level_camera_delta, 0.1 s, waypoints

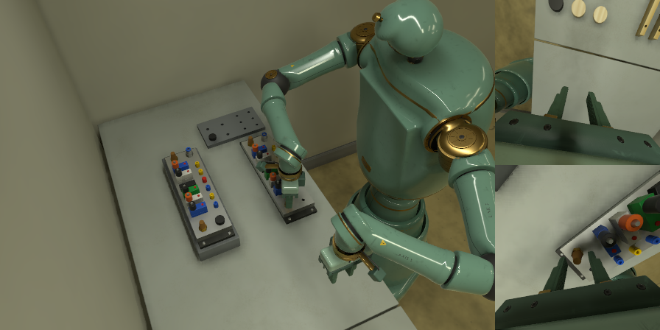R 72 1052 775, -1 100 0, 3 0 100, 40. L 175 938 461, 0 100 0, -92 0 -39, 36. Camera 1920, -4 75 66, 100 5 0

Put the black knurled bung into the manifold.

R498458502500499499500 L499500500500499500500
